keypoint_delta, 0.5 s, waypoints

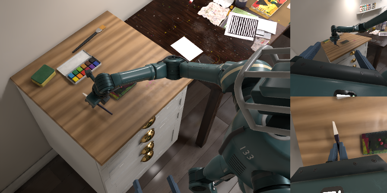R -208 1168 749, -28 93 22, 61 0 79, 8. L 28 965 329, -33 7 94, 86 43 27, 110. Camera 1210, 0 83 55, 100 0 0

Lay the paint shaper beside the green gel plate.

R494524488484500485524500523 L500500500500500500500500500
